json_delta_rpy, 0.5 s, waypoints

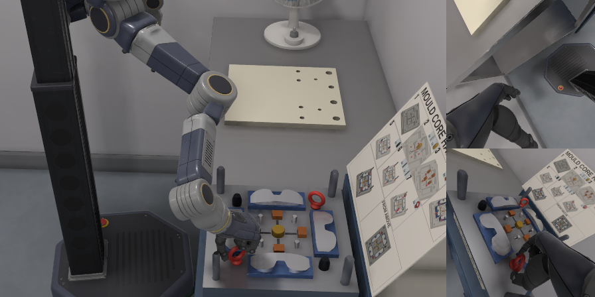R 307 -636 87, -2 -1 -100, 94 35 -2, 25, tips 14 19 124, 15 73 125, 6 44 63, -10 42 56, -22 42 51. L 116 257 63, -67 14 -73, -75 -9 66, 96, tips 15 12 123, 21 -106 124, 4 -106 125, -13 -107 122, -28 -104 102. Base. Camera 151 -1537 1087, 11 78 -62, 99 -13 1

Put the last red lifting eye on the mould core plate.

{"right": {"position": {"x": 0.2, "y": 0.4, "z": -0.9}, "rotation": {"roll": 0.0, "pitch": 0.3, "yaw": 0.0}, "grip": 0.34, "thumb": {"thumb_x": 0.1, "thumb_y": -5.3, "thumb_z": 0.0}, "index": {"index_x": -0.1, "index_y": 7.1, "index_z": 0.3}, "middle": {"middle_x": 0.0, "middle_y": -1.0, "middle_z": 3.0}, "ring": {"ring_x": 0.0, "ring_y": -1.0, "ring_z": 2.0}, "little": {"little_x": 0.0, "little_y": -1.0, "little_z": 1.0}}, "left": {"position": {"x": 0.0, "y": 0.0, "z": 0.1}}, "base": {"forward": 0.0, "left": 0.1, "turn_left": 0.0}}
